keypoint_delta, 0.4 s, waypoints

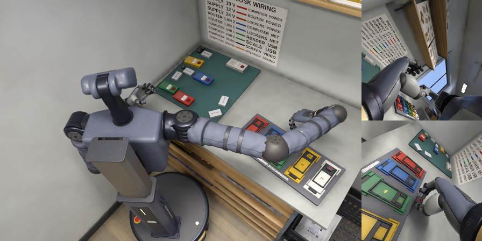R 382 1059 659, 0 100 0, -70 0 72, 17, tips 15 30 124, 24 62 126, 6 62 125, -10 43 56, -22 41 51. L -285 873 791, 72 -38 -59, -48 34 -81, 52, tips 15 -14 124, 21 -80 125, 4 -80 125, -12 -81 122, -27 -83 109. Base. Camera 1154, -12 80 58, 99 15 0

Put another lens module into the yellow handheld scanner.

R534513411491501509511501488t501515495i499492498m500492497r500500500l500500500 L500500500t500501500i500500500m500500500r500500500l499499501 B500500500
